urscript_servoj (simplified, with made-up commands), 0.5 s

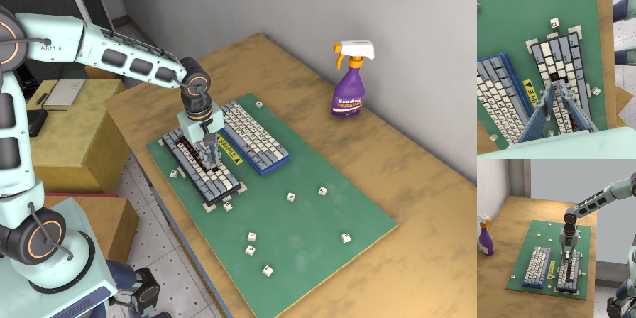R joints -34 22 -31 113 15 49 85, 459 61 1033, 0 1 -100, -100 0 0, 15. Torso joints 419. Base. Camera 243 -511 1754, 30 56 -77, 83 -55 -8
servoj([-0.5937, 0.3781, -0.5415, 1.9772, 0.2637, 0.8486, 1.4816])
rq_move(226)
set_torso([0.419])
set_base([0.000, 0.000, 0.0000])

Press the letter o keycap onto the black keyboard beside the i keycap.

servoj([-0.5963, 0.3723, -0.5436, 1.9779, 0.2600, 0.8526, 1.4846])
rq_move(215)
